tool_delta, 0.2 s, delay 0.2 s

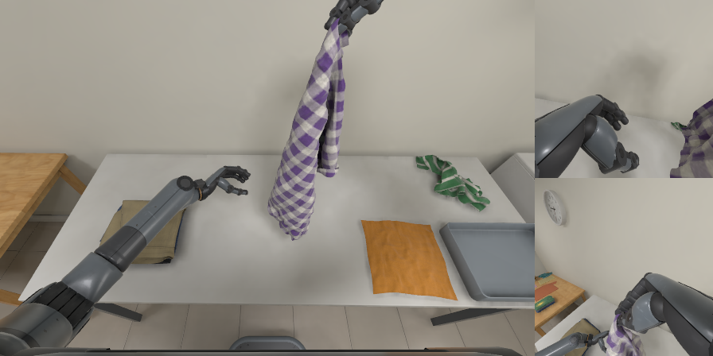R 110 138 416, -67 72 -18, -27 -1 96, 0, tips 15 42 124, 24 50 125, 6 52 126, -13 48 121. L -78 631 475, 90 44 -1, -1 0 -100, 51, tips 16 -13 124, 27 -80 125, 6 -80 125, -16 -80 121. Base. Head 0 52. Camera 1683, 0 78 62, 100 0 0

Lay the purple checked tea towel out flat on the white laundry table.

R499499500515499485500t506530486i498482492m500489494r500500500 L507509495500500500498t500499500i500501500m500500500r500500500 B500500500 E499500
